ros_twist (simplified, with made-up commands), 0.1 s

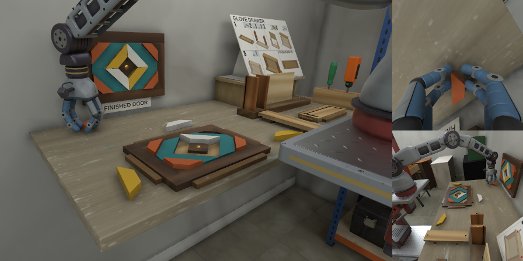R 939 297 17, 4 -3 -100, 71 71 0, 17, tips 18 -18 146, 18 15 145, -18 21 146, -18 -19 146. Camera 158 526 287, 71 -62 -34, -64 -76 4

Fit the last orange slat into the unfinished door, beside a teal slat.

twist: {linear: {x: -0.052, y: -0.002, z: -0.001}, angular: {x: 0.00, y: 0.00, z: 0.00}}
gripper: {position: 0.009}
thumb: {thumb_x: 0.000, thumb_y: -0.022, thumb_z: 0.006}
index: {index_x: 0.000, index_y: 0.030, index_z: 0.016}
middle: {middle_x: 0.000, middle_y: 0.016, middle_z: 0.007}
ring: {ring_x: 0.000, ring_y: -0.016, ring_z: 0.007}
